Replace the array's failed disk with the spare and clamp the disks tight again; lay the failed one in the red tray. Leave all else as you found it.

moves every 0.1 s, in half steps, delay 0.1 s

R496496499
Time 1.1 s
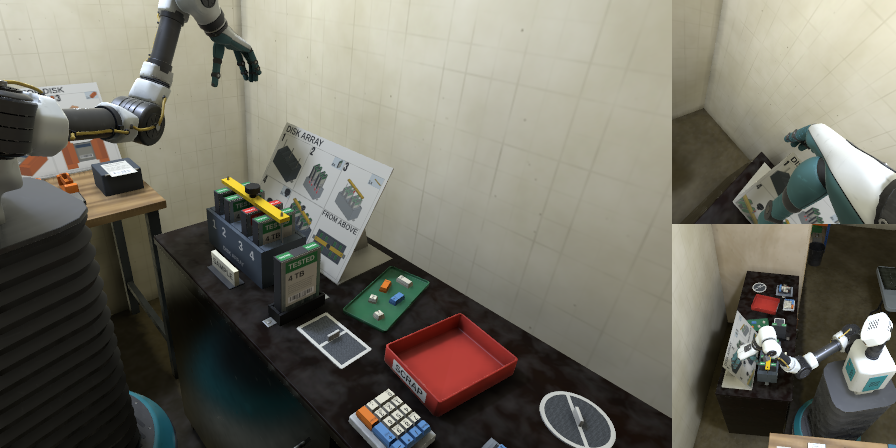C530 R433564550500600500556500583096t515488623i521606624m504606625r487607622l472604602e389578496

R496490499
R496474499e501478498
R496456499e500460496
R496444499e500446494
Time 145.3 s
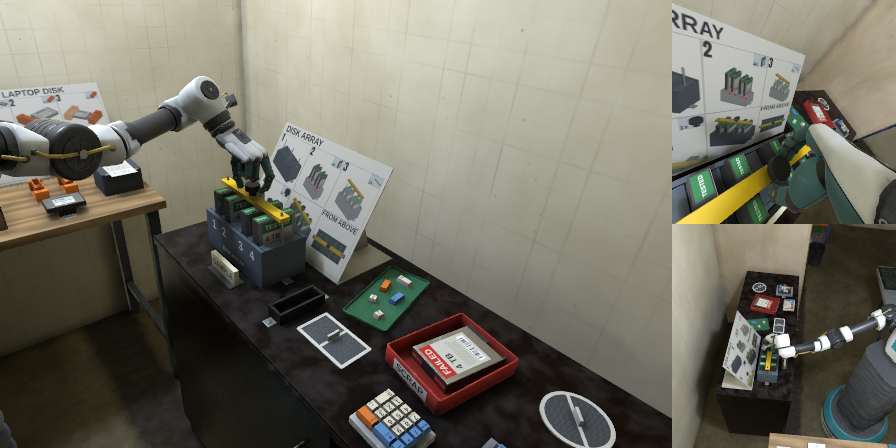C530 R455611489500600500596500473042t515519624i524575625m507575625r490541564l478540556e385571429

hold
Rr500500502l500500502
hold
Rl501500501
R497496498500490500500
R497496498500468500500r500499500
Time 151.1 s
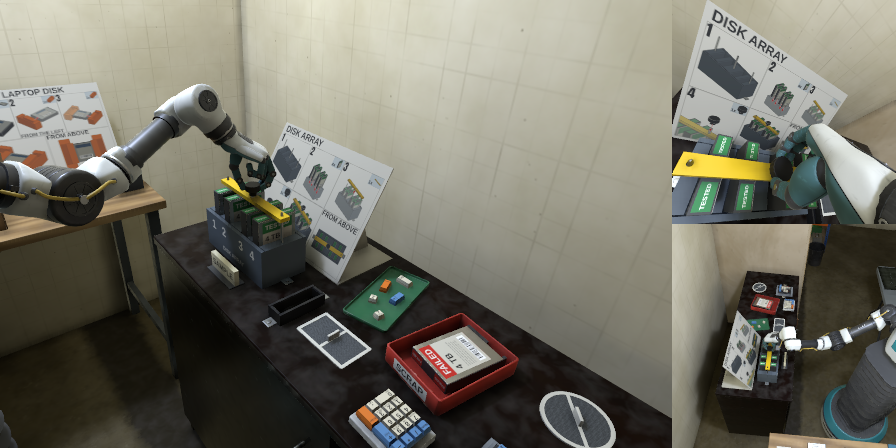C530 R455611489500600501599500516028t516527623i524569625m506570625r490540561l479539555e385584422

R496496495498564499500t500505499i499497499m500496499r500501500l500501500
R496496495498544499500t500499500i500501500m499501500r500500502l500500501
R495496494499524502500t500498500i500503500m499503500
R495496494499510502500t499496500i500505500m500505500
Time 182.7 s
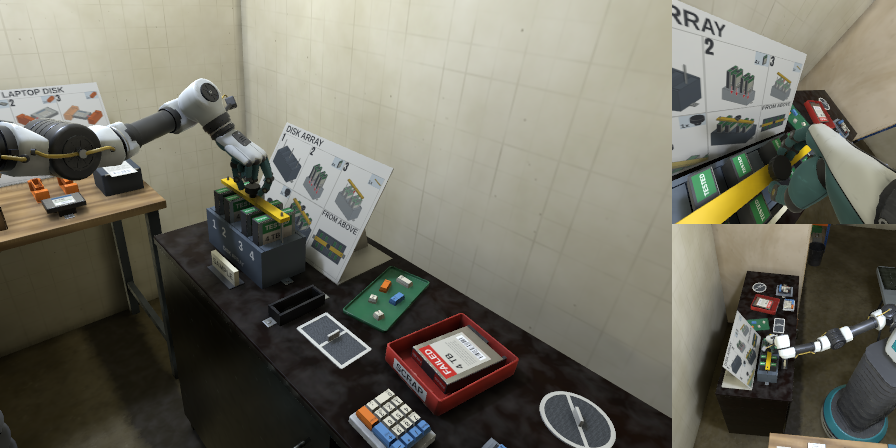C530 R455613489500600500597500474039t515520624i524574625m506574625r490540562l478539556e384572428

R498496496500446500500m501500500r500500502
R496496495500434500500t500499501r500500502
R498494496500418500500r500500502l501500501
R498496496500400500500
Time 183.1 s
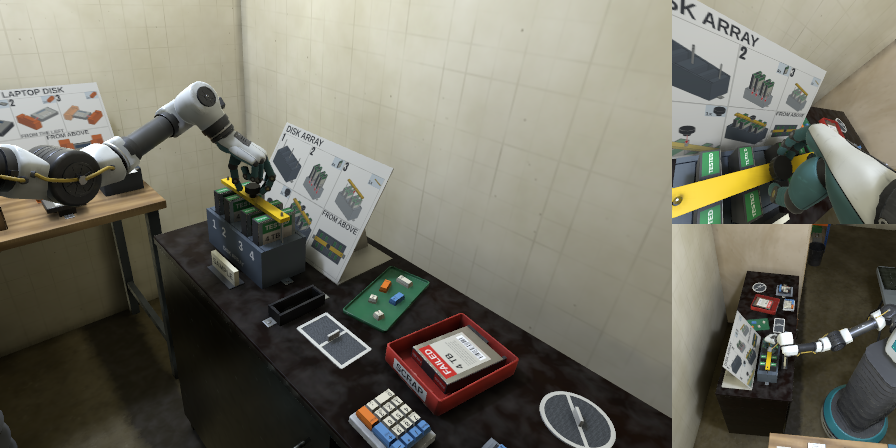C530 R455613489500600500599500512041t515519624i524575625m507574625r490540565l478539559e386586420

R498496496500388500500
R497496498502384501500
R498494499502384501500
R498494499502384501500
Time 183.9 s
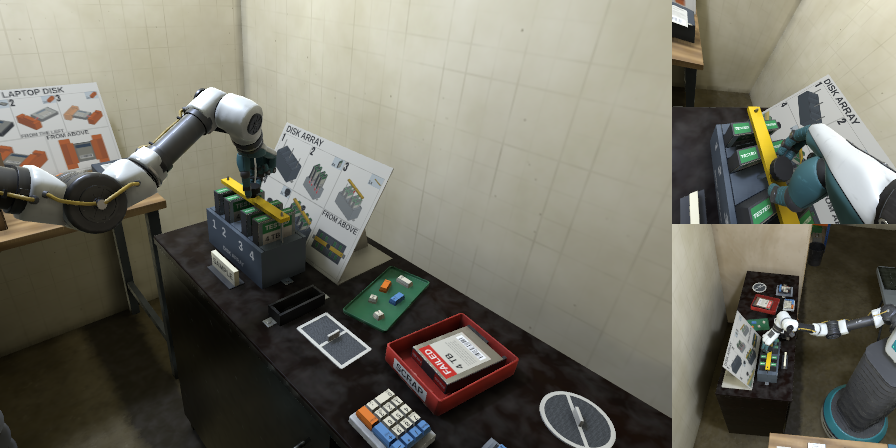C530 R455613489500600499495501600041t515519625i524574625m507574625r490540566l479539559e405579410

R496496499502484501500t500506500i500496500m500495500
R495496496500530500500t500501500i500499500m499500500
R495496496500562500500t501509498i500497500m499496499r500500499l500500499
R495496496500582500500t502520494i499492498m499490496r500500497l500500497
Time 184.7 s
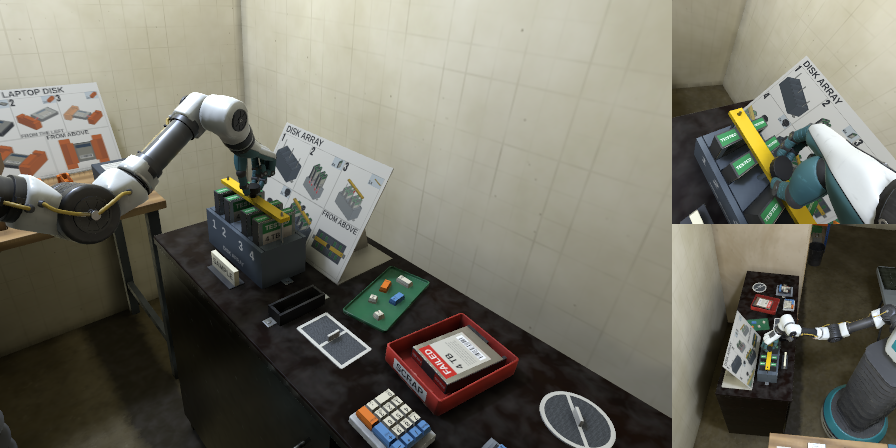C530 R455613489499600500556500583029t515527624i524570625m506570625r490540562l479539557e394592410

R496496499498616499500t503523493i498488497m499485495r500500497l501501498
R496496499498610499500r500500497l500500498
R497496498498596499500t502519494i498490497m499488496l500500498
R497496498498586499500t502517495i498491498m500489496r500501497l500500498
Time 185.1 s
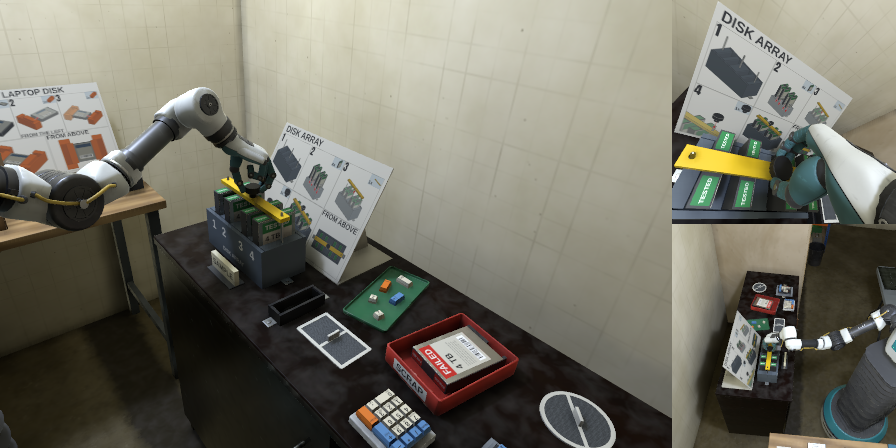C530 R455613489500600501598500521028t515527624i524569625m506570625r490540559l479540554e386585421

R497496498498572499500t501509498i499495499m500494498r500500499l500500499
R495496496498552499500t500501500i501500500m500500501r500500501l500500501
R496496495499530502500t500498500i500502500m500502500
Rt501496500i500504500m500504500
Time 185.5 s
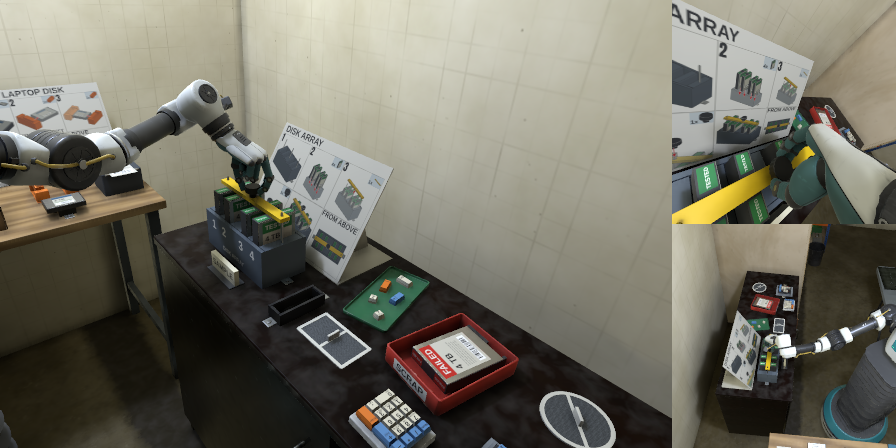C530 R455613489501600500597499477031t515525624i525570625m506571626r491540558l479540553e384572428

R495496496500504500500t501496500i500505500m500504499
Rm500502500
Rt500497500i500501500r500500502l501499502
R497496498500496500500r500500504l501498503
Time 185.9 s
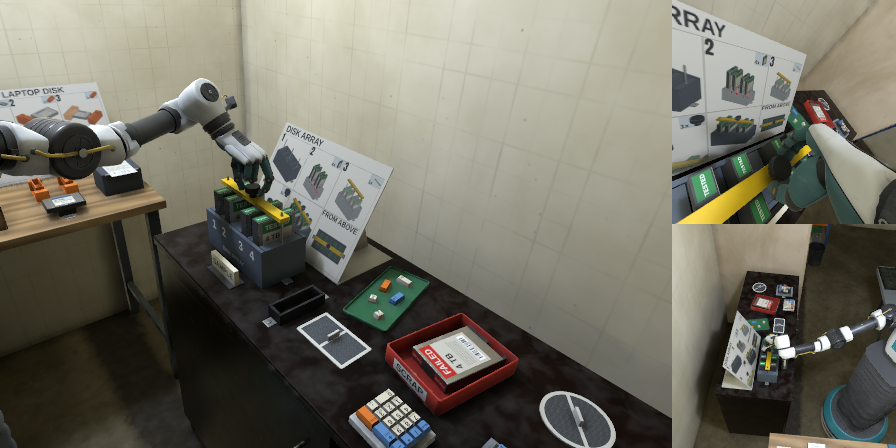C530 R455613489500600500596500473039t515521624i524575625m506575625r491540559l479540554e384571429

R498496499502474501500t500498500
R498496496500452500500r499500503l500500502
R498496496500438500500l500500502
R498494496500422500500r500500502
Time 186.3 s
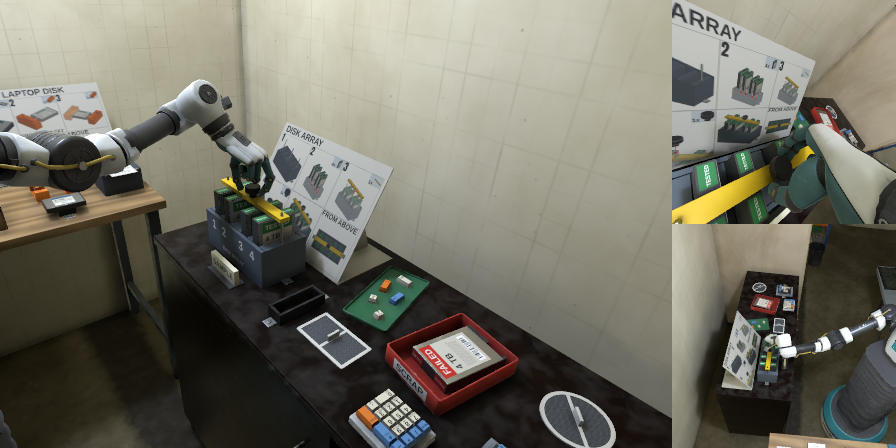C530 R455613489500600500600500495041t515519624i524575625m506575626r490540563l479539557e385582424

R498494496500408500500r500500502l500500502
R497496498500402500500r500500502
R497496498500400500500
R498496499502400501500
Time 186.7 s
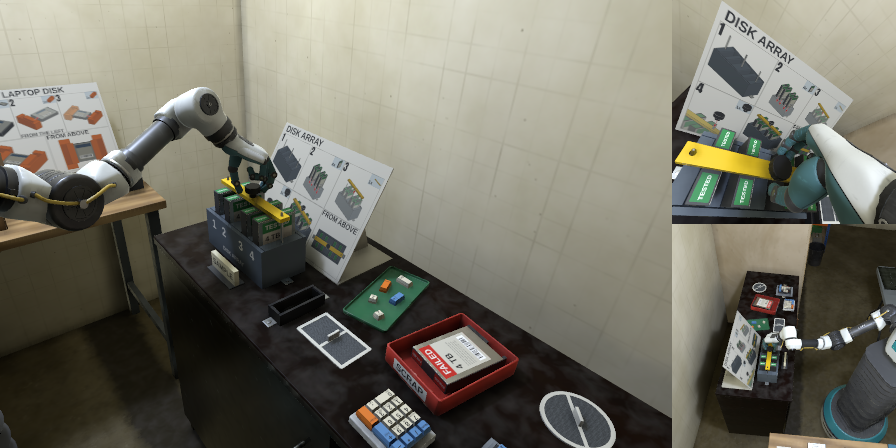C530 R455613489500600499584501554041t515519624i524575625m506575626r490540566l479539559e391591413

R500496497502400501500
R500496497502400501500
R498494499502402501500t500504500i499496500m500495499
R498494499502422501500m500496499
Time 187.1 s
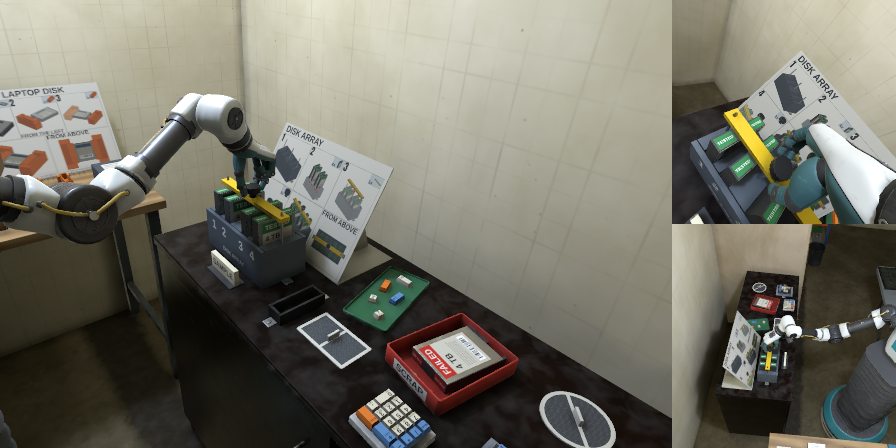C530 R455613489500600499530501595041t515519624i524575625m506575626r490540566l479539559e401587408

R498494499502450501500t501514497i499494499m500493498r500500498l500500499
R497496498500476500500t500504500i500496500m500496500r500500501l501500500
Rt499499500i500501500m500501500
Rt500513497i499493499m500494498r500500499l500500499
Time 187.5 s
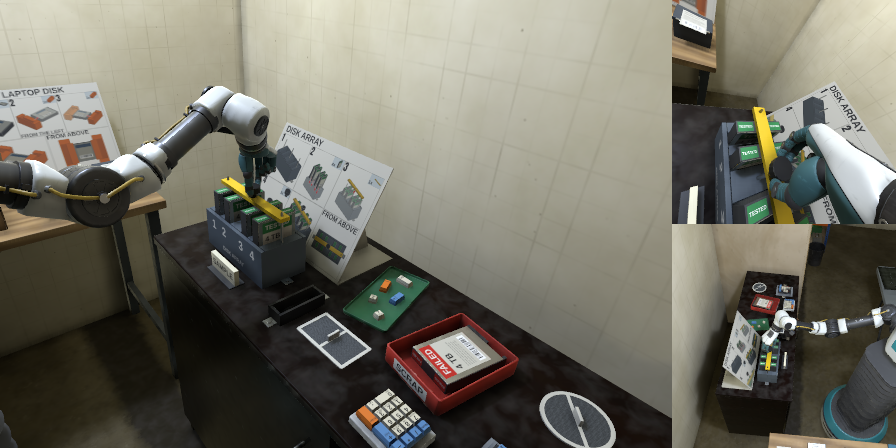C530 R455613489500600500499500600031t516524624i524571625m506570625r490540566l479539559e404582409

Rt502528490i499486496m500487495r500500497l500500497
Rt504536485i498481494m499482493
Rt504534486r500500497l501501497
Rt504535486i497481495m499482493r500500497
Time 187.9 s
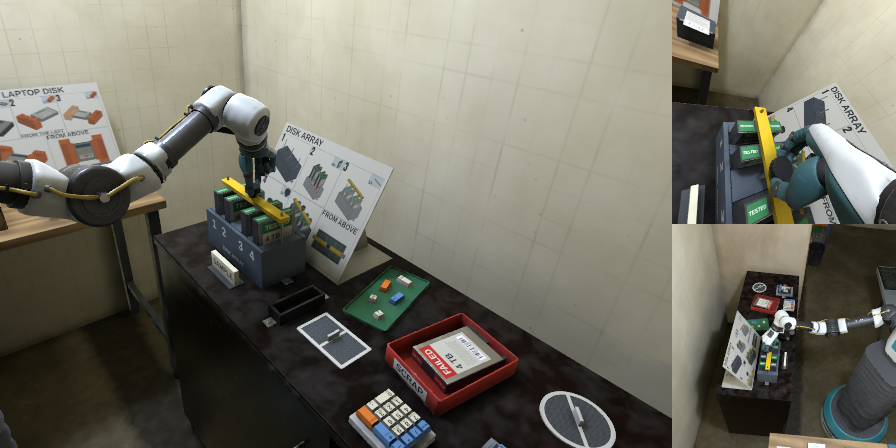C530 R455613489500600500499500600028t515527623i524569625m506569624r490540563l479539557e404582409

Rm500482493l501501498
Rr500500497l500500498
Rt504535485l500500498
hold
Rr500501497l500501498
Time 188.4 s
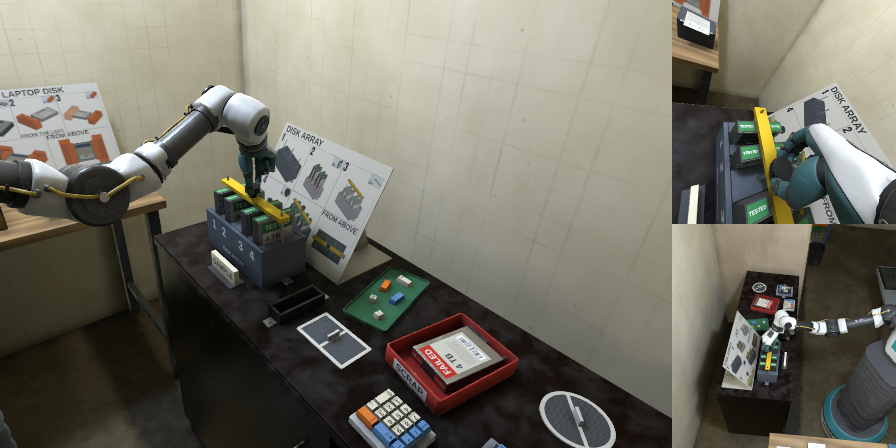C530 R455613489500600500499500600027t515527624i523569625m505569624r490540559l479540553e404582409

hold
R498494496
hold
Ri498481494r499501499l500501499
hold
R498496499500512500500
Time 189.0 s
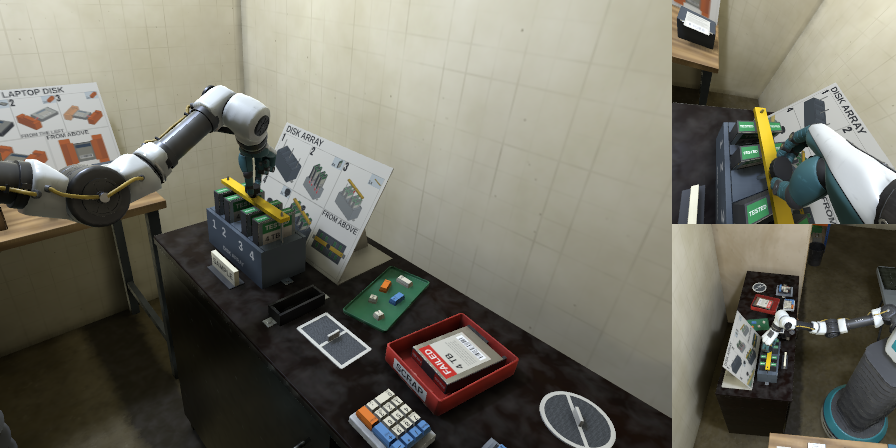C530 R455612489500600500499500600027t515527624i524569625m505569625r490541556l478541551e404582409

R497496498500536500500r500502499
R497494498500556500500
R497496498501566498500
R497496498501568498500
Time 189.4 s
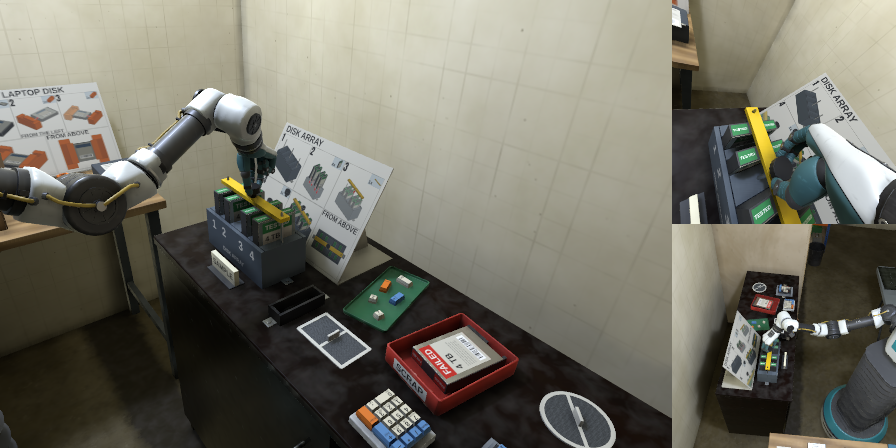C530 R455612489499600500525500597027t514527624i524569625m506569625r490543556l478542551e400589407

R497496498498568499500
R500496497498568499500
R500494497498568499500t508535485m500481492
R501494496500566500500
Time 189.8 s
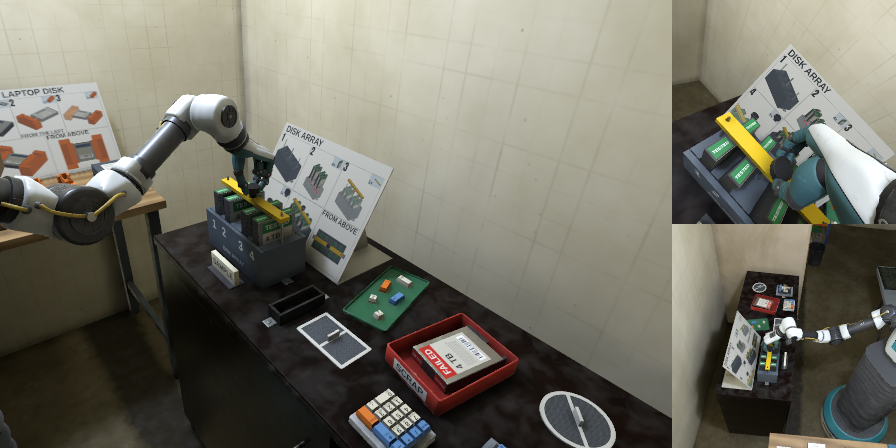C530 R455613489500600500566500575027t512527623i524568625m506570625r490543556l478542551e393592411

R499494494500568500500
R499494494498560499500t511535485
R499494494498544499500
R500494493498532499500t514535485m497479492
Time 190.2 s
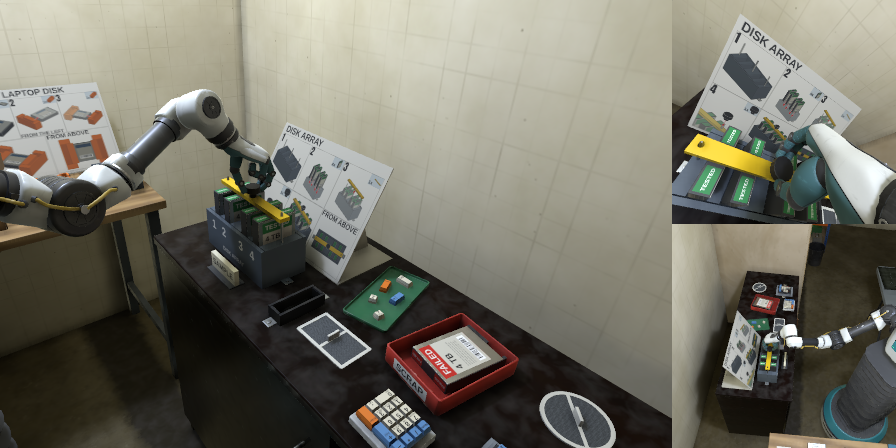C530 R454612490500600501590500543027t509527623i525567625m508571625r490543556l478542551e388590416

R500494493497526500500
R498496496500492500500
Rt516535485
hold
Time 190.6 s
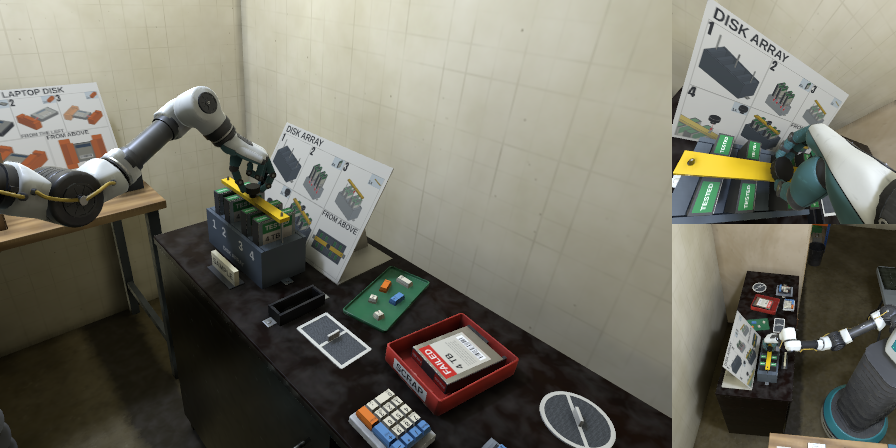C530 R454613490500600501592499538027t511527623i525568625m506570625r490543556l478542551e388590416

hold
hold
hold
hold
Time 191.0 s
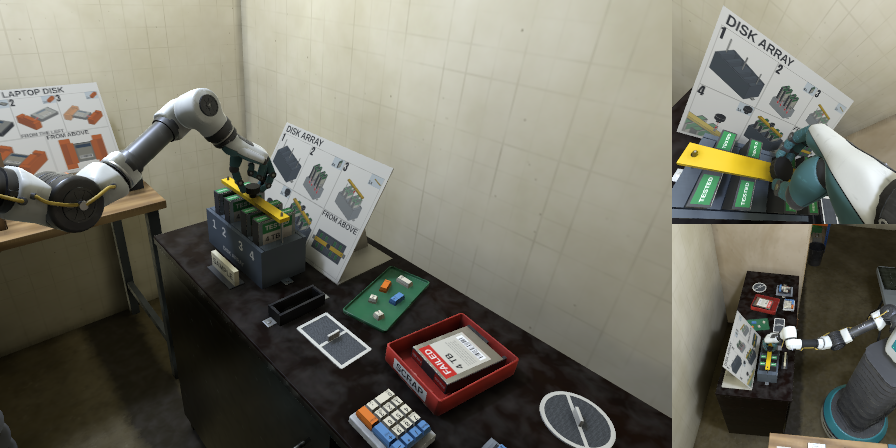C530 R455612489500600501592499540027t513527624i525568625m506570625r490543556l478542551e388590417

Rt509525492i497488496m500487495
Rt502506499i499497499m500497499
Rt500498500i500501500m500501500
Rt500497500i500503500m500503500
R497496498500502500500t500492500i500506500m500506500r500499501l500500501
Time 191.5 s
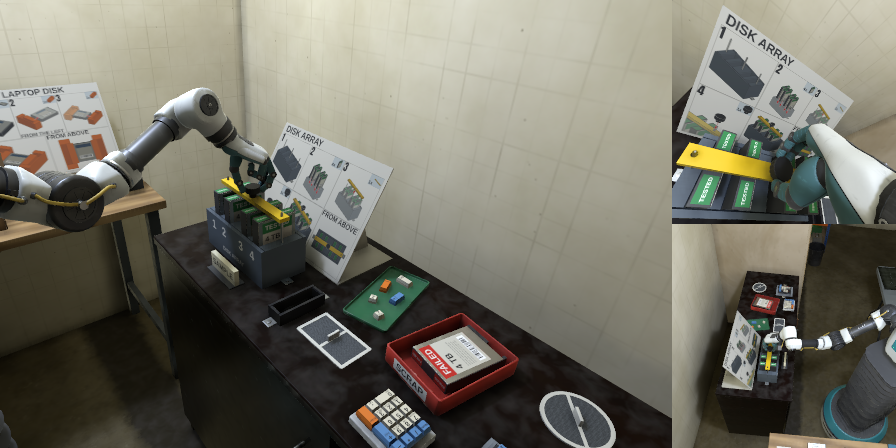C530 R455612489500600501592500539032t513524624i525570625m506572625r490543556l478542551e388590417

Rt501489500i500510500m500510500r500498504l500498504
Rt501492500i500507500m500506500l500499503
R496496499t501497500i499502500m500501500r500499506l501498505
R496488499t501493500i499506500m500505500r500499504l501500503
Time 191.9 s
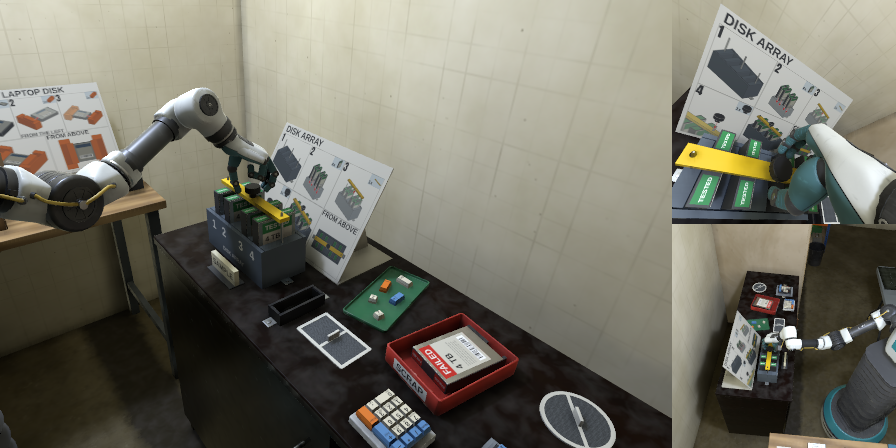C530 R455612489500600501592500539049t514515624i524579625m506580625r490541560l478540554e388590417

R497466498t501482500i500518500m500517500l500500503
R495444494502498497500t501476500i500524500m500526500r500500502l500500502
R484434478506490492500t501480499r500500502
R471436458509480484500t500489498r500500502l500500501
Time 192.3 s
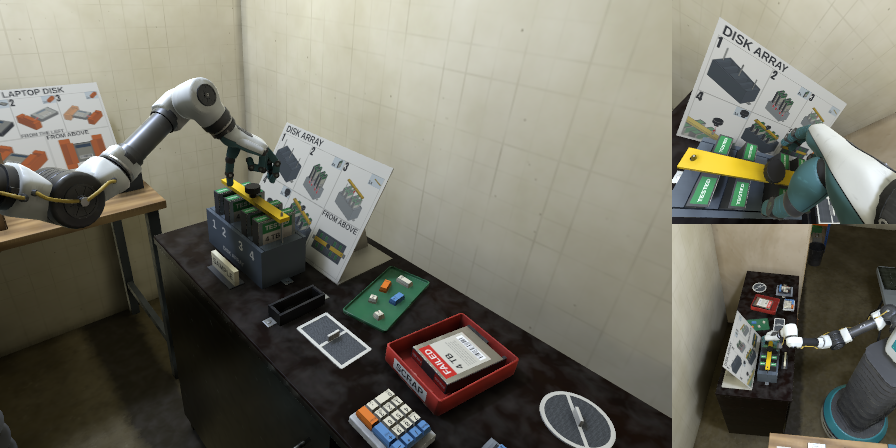C530 R454604488502600503591497541096t515492624i524602625m506603626r490541564l478540558e388590416

R464448445513474480500t500496499i500504499r500500502l501500501
R460458440514470478500
R458464439515470476500
R460466440515470476500l500499501
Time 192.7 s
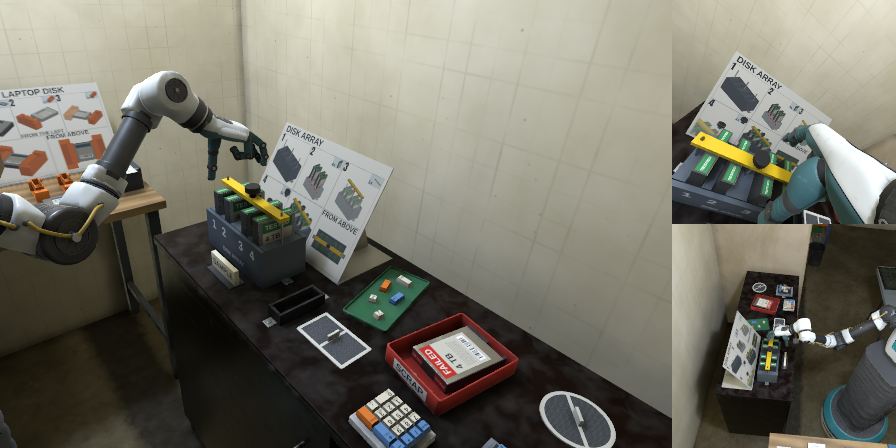C530 R447595477516598514580479556096t515488623i524605625m506606625r490541566l479540559e388603403

R460466440514470478500
R462466441514470478500
R462466441514472478500
R465468446513474480500
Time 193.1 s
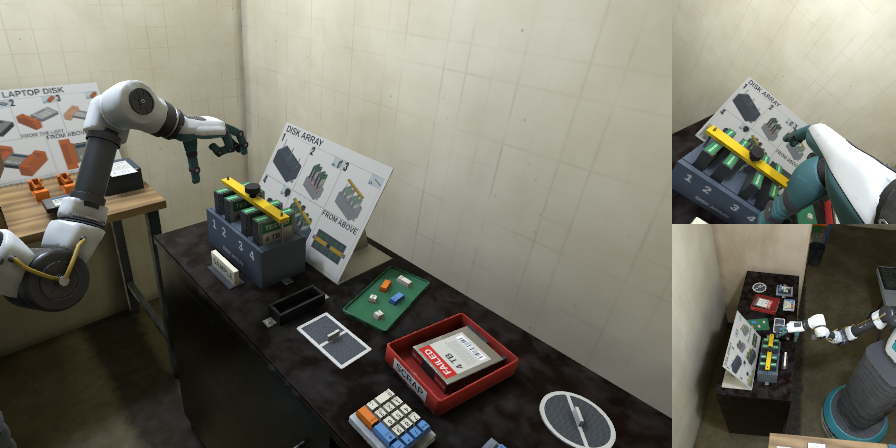C530 R440589466527592528562461568096t515488623i524605625m506606625r490540566l479539560e393611383

R473474460509480484500
R479484474507486490500
R488492489502492497500
hold
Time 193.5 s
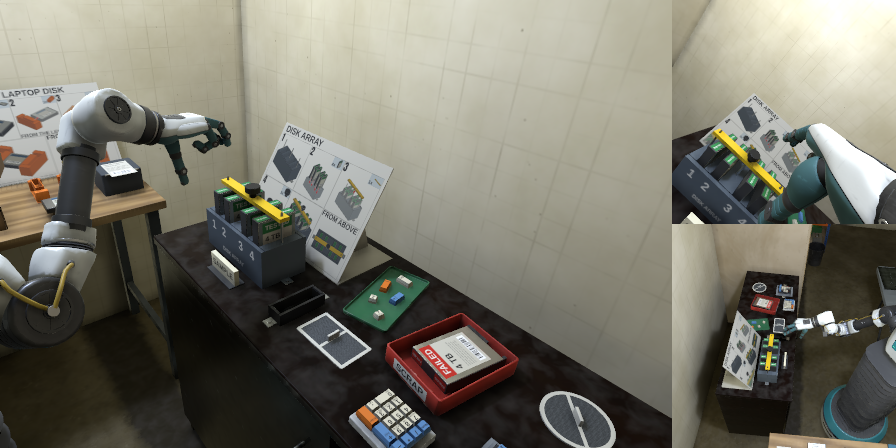C530 R436585460531588536551453572096t515488623i524605625m506606625r490540566l478539560e399611369

hold
hold
R497496500
hold
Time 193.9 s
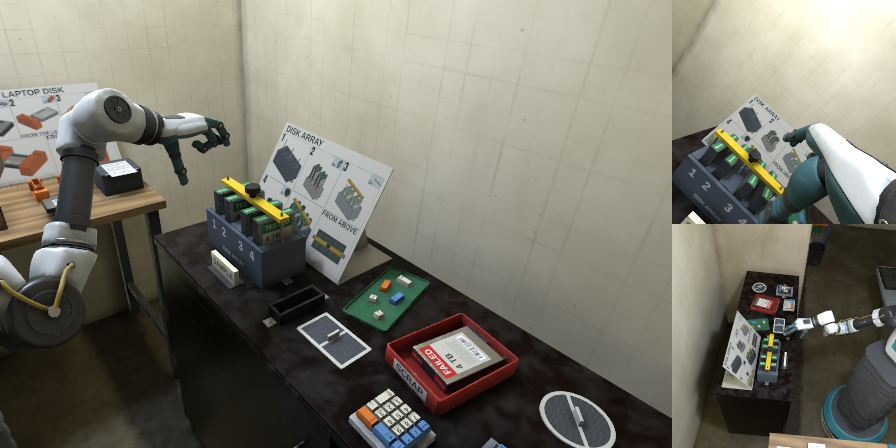C530 R436585460531588536551453572096t515488623i524605625m506606625r490540566l478539560e400610369

hold
hold
hold
hold
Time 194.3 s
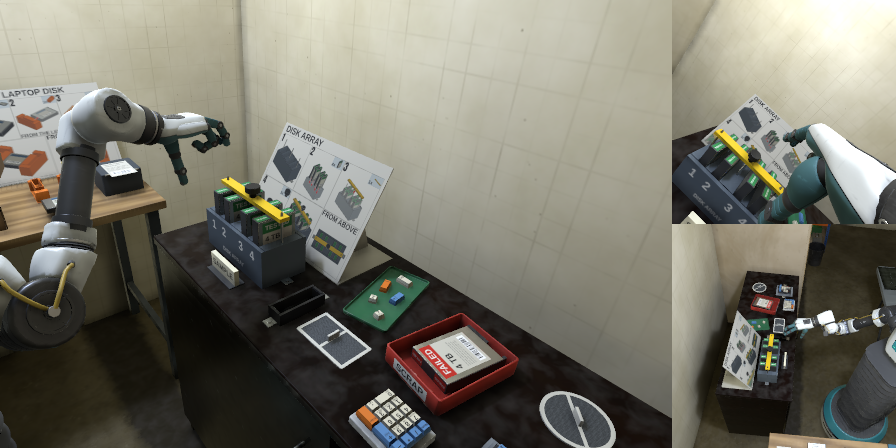C530 R436585460531588536551453572096t515488623i524605625m506606625r490540566l478539560e400610369

hold
hold
hold
hold
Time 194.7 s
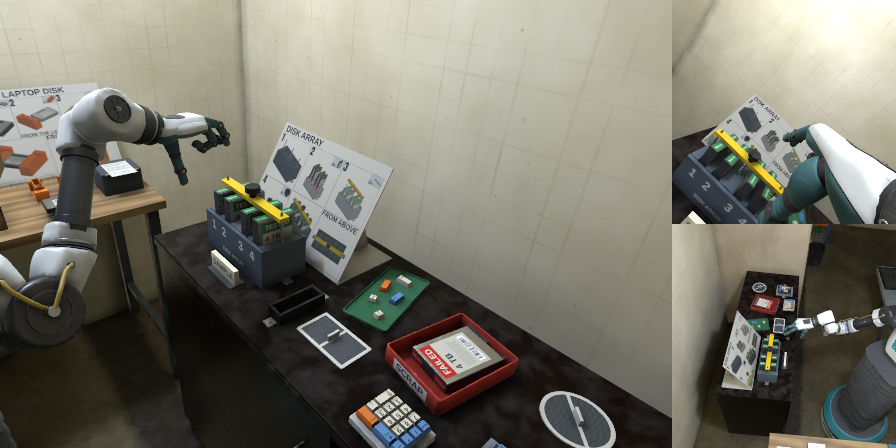C530 R436585460531588536551453572096t515488623i524605625m506606625r490540566l478539560e400610369

done
